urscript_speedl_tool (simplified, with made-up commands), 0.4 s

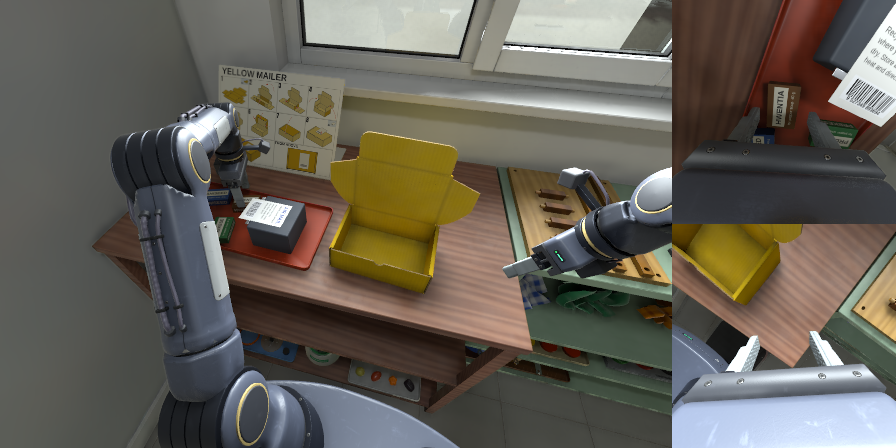R 341 418 285, -15 94 31, 90 0 44, 72. L -264 538 602, 0 100 0, 6 0 -100, 69. Base. Head 18 48. Camera 597, 0 74 67, 100 0 0

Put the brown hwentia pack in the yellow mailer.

right: speedl(in_tool([0.000, 0.000, 0.000, 0.00, 0.00, 0.00]), a=5)
right: rq_move(87)
left: speedl(in_tool([-0.001, -0.005, 0.078, 0.00, 0.00, 0.00]), a=5)
left: rq_move(95)
set_base([0.000, 0.000, 0.000])
set_head([0.00, 0.00])
